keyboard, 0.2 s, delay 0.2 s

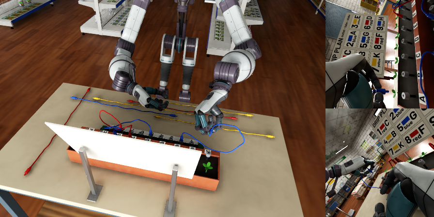R 53 677 819, 98 20 4, 4 0 -100, 12, tips 24 35 133, 26 81 135, 9 54 92. L 212 654 596, 23 76 -60, 86 12 49, 1, tips 24 -40 132, 28 -66 135, 9 -56 80. Base. Camera 861, 3 66 75, 100 -4 0

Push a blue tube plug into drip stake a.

R> a4 f7 s11 j2 L> a1 f20 s7 x1
